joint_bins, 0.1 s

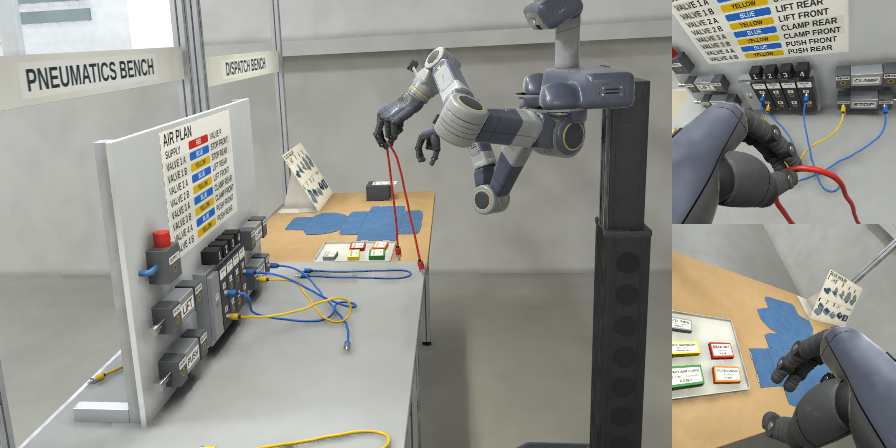R joints 31 34 10 121 -3 -106 -6, 412 -459 1151, 16 -13 -98, 77 -60 21, 27, tips 15 26 124, 24 68 126, 6 68 125, -10 40 66, -21 39 59. L joints 37 104 -61 107 71 -103 102, 488 106 1292, 17 -29 -94, -87 -50 0, 0, tips 14 -45 124, 24 -55 125, 7 -59 125, -10 -43 56, -22 -42 51. Torso joints 692. Base. Camera 324 2021 1557, 16 -96 -24, -99 -15 -5

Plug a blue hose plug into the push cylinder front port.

128 128 128 128 128 128 128 72 128 128 128 128 128 128 128 128 128 128 128 128 128 128 128 128 128 128 128 128 128 128 0 128 128 128 128 128 128 128 128 128 128 128 128 128 128 128 128 128 128 128
